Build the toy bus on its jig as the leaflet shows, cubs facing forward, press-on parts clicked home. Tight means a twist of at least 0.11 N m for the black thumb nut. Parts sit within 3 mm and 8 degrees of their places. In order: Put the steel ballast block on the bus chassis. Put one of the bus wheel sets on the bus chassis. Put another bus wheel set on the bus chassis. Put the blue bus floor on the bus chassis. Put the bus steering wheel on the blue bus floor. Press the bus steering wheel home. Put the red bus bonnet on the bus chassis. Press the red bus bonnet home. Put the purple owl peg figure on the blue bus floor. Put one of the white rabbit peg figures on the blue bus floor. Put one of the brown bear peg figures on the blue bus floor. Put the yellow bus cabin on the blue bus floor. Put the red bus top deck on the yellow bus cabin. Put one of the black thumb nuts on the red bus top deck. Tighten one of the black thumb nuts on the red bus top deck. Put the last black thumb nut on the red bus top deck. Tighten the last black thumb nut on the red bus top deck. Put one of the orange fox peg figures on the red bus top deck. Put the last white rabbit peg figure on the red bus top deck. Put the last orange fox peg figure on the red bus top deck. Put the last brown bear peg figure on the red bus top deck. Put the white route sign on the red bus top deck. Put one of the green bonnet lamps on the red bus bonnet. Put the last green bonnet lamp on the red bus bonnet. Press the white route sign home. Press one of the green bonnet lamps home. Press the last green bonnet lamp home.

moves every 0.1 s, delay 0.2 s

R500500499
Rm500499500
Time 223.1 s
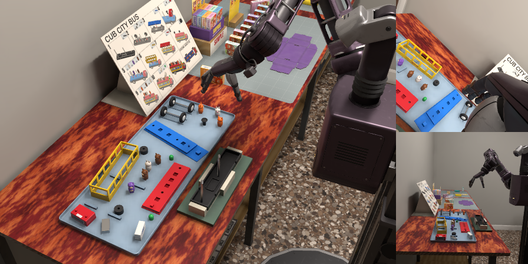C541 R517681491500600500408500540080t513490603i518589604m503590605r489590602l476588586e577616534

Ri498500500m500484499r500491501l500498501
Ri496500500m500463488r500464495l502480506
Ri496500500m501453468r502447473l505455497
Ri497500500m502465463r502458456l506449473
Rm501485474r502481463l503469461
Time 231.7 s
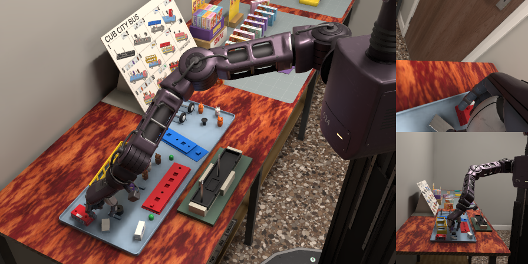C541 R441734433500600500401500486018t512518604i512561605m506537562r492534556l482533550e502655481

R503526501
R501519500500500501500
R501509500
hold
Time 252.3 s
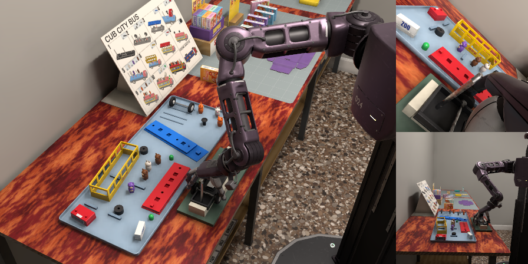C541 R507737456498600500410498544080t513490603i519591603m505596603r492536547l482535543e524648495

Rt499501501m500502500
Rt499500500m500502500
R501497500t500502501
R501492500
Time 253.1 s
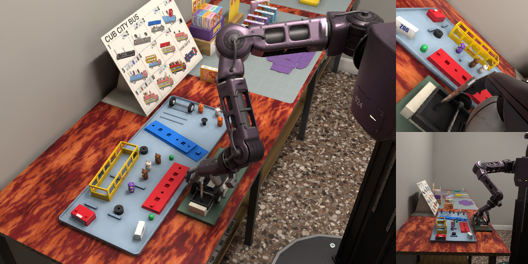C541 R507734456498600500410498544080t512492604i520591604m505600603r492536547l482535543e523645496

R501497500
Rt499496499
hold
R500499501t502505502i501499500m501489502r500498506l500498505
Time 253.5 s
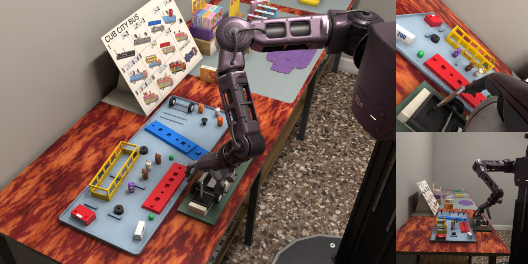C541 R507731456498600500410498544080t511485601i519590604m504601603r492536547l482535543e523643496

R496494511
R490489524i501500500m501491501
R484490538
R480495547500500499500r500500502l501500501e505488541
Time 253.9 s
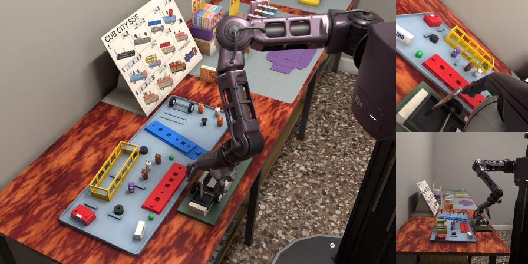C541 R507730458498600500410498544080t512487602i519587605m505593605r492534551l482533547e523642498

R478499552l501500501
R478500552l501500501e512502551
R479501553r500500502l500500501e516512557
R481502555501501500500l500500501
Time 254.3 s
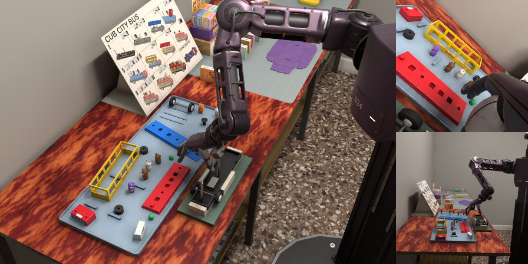C541 R498728478499600500410499544080t513489603i520588605m505590605r492534554l482533549e526638519

R484503556
R486501555
R489501556
R491501557
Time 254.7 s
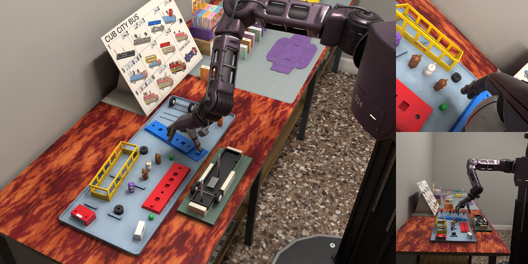C541 R490729499500600501410500545080t513489603i520588605m505590605r492534556l482533550e534640537

R495502557
R498502557
R500501557
R502501557500501500500
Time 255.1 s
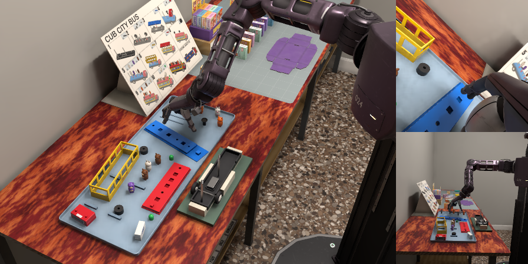C541 R487730522500600501410500545080t513489603i520588605m505590605r492534556l482533550e544641551

R503501557
R504502557
R504501551
R503501541
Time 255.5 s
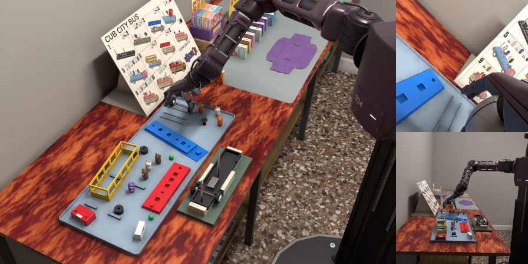C541 R487730545500600500411500545080t513489603i520588605m505590605r492534556l482533550e555642560

R501500524
hold
R500499500
hold
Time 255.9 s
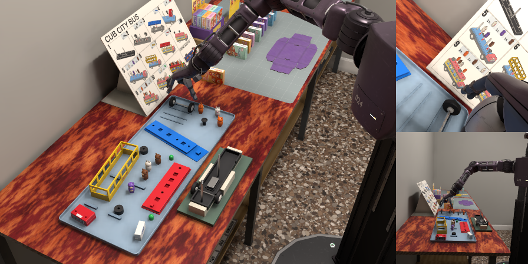C541 R488731560500600500411500545080t513489603i520588605m505590605r492534556l482533550e559643563

hold
R500513499
R500525499e490515492
R500528499e490520492
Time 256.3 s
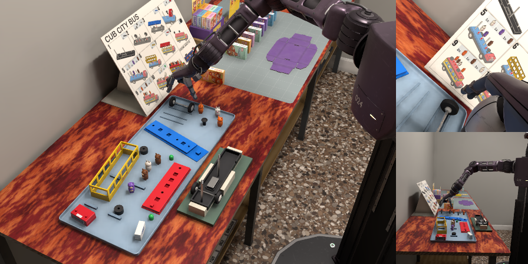C541 R488731560500600500411500545080t513489603i520588605m505590605r492534556l482533550e559643563

R500521499e496516495
R501511499
R501504499
hold
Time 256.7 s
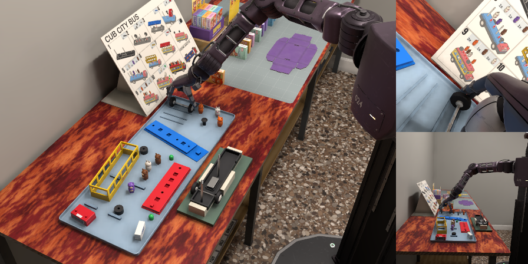C541 R488741559500600500411500545080t513488603i520589604m505590605r492534556l482533550e556649560

Rt500502501
R501501500
Rt500503501m500494500
hold
Rt500501500m500494500
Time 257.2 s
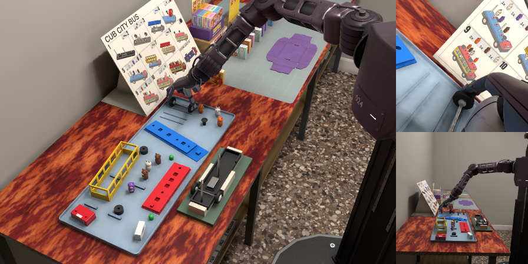C541 R488741559499600500411499545080t513489603i520590604m505589605r492534556l482533550e555650560

Rt500505501i500499500m500499500
Rt500510503i500497501m500497501r500500499
Rt500515504i500495502m500495501r500500497l500500498
Rt500517503i499493502m500494500l501500498
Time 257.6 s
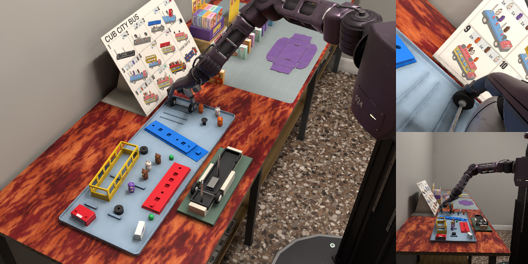C541 R488741560500600500411499545080t513490603i520589604m505585605r492534556l482533550e555650560

Ri499494502
R500495499500499500500m500492501r500500498l501500498
R501485496500497500500t500513502i499493502m500491501r500500498
R502476488500488500500e517494512
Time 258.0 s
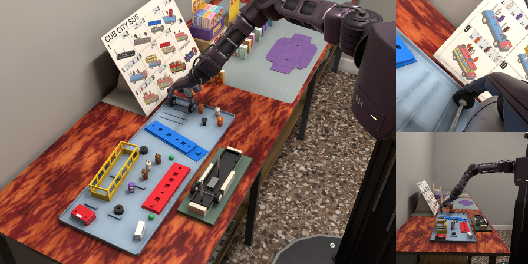C541 R488741559500600500411500545080t513494604i520589604m505586605r492534553l483533547e556649560

R505475475500474500500r500500498l500500498e521495514
R506479466500463500500
R506486462500459500500
R506491464500462500500i500494502r499500498l500501499
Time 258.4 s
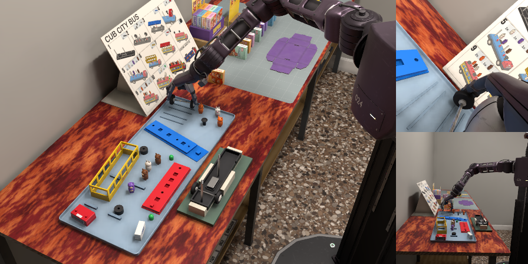C541 R489732552500600500401500517080t513494604i520588605m505585605r492534550l483533545e563647565

R505495469500467500500e501499500
R504497475499473500500e498501499
R504499481500480500500e497502498
R503498484500484500500r500501499l500501499e499500499
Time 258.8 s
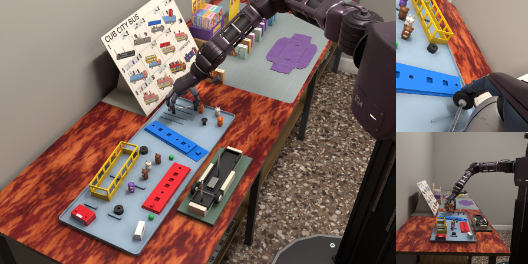C541 R491730540500600500404500471080t513494604i520588605m505585606r491534549l482534544e563646565

R505498485500485500500
R505498484500482500500
R506498480500478500500
R508497474500472500500m501492500r500501499l500501499
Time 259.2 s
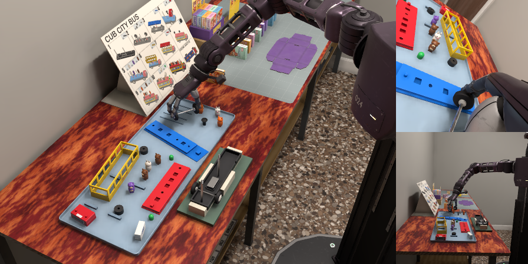C541 R492729534500600500413500451080t513494604i520588605m505585606r491535548l482534543e562646565

R511496469500466500500
R513496466500461500500
R515496465500458500500
R517496466500458500500
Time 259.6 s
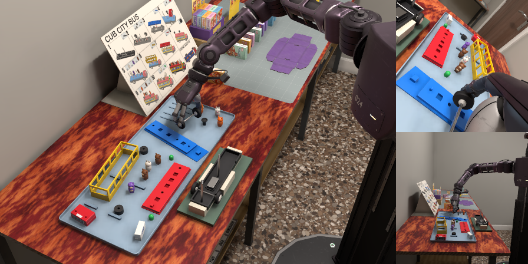C541 R496728523500600500442500419080t513494604i520588605m505585605r492535547l482535542e560649563

R518496468500459500500
R520496469500459500500e482503486
R522496469500459499500e479502483
R524495470500459499500
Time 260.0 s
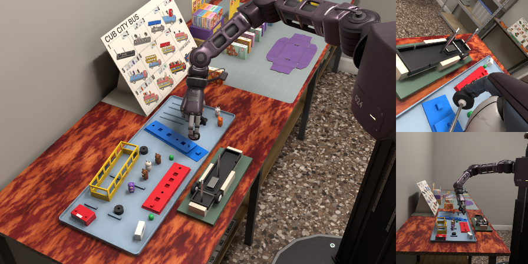C541 R503727511500600500494500400080t513494604i520588605m505585605r492536547l482535542e553651558

R525496471500459500500
R526496471500459500500
R527497472500459500500e479498479
R527500472500459500500
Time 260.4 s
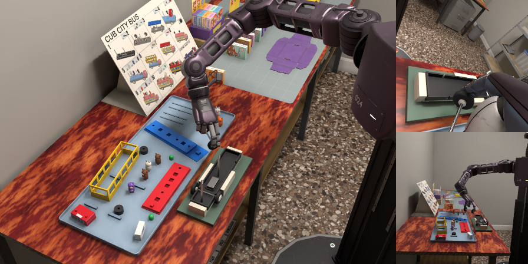C541 R512726499500600500548500412080t513494604i520588605m505585605r492536547l482535542e546652552

R527504472500459500500
R522512477500468499500
R513521487500481499500
R505521496
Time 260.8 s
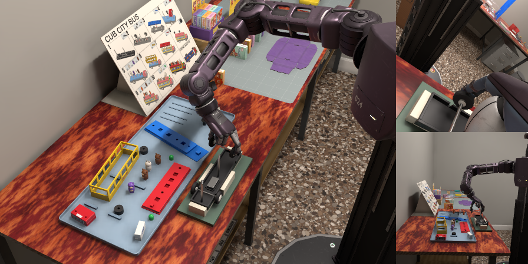C541 R522727489500600500586500449080t513494604i520588605m505585605r492536547l482535542e538653542

R501513500
hold
hold
hold
